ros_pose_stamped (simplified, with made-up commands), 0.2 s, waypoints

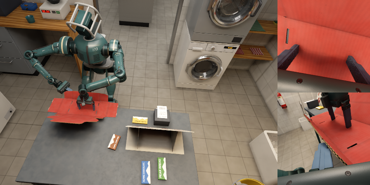R 370 -118 43, 34 91 -23, 94 -35 -1, 0. L 507 31 16, 15 0 -99, -2 -100 0, 109. Base. Camera 1287 453 1194, -64 0 -76, -6 100 4
right_pose: {position: {x: 0.3698, y: -0.1185, z: 0.0427}, orientation: {x: -0.645, y: -0.444, z: -0.510, w: 0.356}}
right_gripper: {position: 0.0000}
left_pose: {position: {x: 0.5073, y: 0.0307, z: 0.0161}, orientation: {x: 0.997, y: -0.008, z: 0.075, w: 0.001}}
left_gripper: {position: 0.1095}
base: {forward: 0.0000, left: 0.0000, turn_left: 0.000}

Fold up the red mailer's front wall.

right_pose: {position: {x: 0.3946, y: -0.1171, z: 0.0570}, orientation: {x: -0.669, y: -0.463, z: -0.476, w: 0.334}}
right_gripper: {position: 0.0005}
left_pose: {position: {x: 0.5063, y: 0.0300, z: 0.0047}, orientation: {x: 0.997, y: -0.012, z: 0.072, w: 0.001}}
left_gripper: {position: 0.1100}
base: {forward: 0.0001, left: 0.0001, turn_left: 0.000}
